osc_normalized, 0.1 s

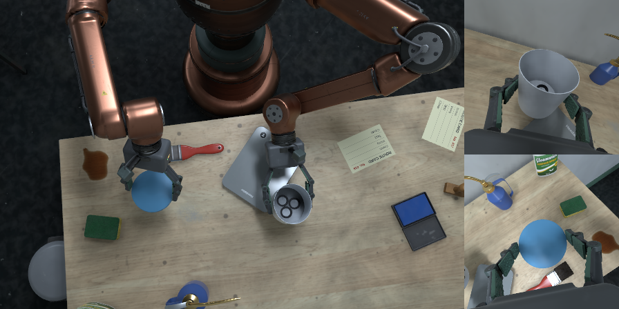R 696 275 173, 44 20 -87, 41 -91 0, 111. L 507 585 95, 63 61 -48, 70 -71 0, 97. Camera 643 500 1159, -14 -12 -98, -60 80 -1

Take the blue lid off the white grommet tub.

[0.028, -0.027, -0.100, 0.000, 0.000, 0.000, -0.45, -0.057, 0.136, -0.003, -0.001, 0.001, 0.017, -0.33]
